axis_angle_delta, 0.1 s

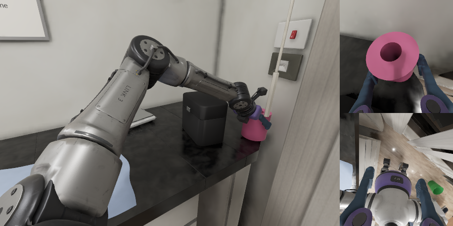R 372 62 346, 0 0 -100, 0 -100 0, 100. L 724 433 88, 76 10 -64, 13 -99 0, 91. Camera 91 78 387, 50 78 -38, 84 -54 0

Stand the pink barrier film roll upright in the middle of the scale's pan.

right position: 0.0 0.0 0.0
left position: -0.5 -0.1 1.7; rotation: 0.12 -0.99 -0.09 0.2; gripper: 8.1
